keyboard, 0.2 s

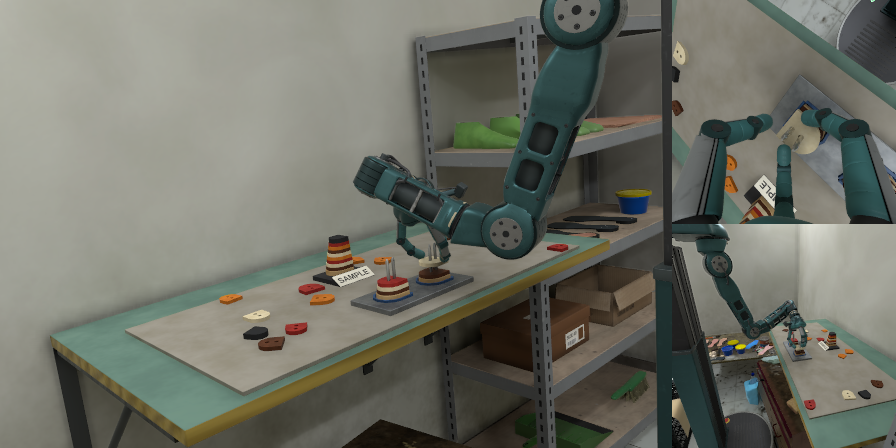R 169 328 1280, 30 90 32, -64 44 -63, 43, tips 0 -24 151, 28 16 153, -29 17 152. Base. Camera 409, -2 20 98, 99 11 0

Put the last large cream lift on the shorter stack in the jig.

> f12 x15
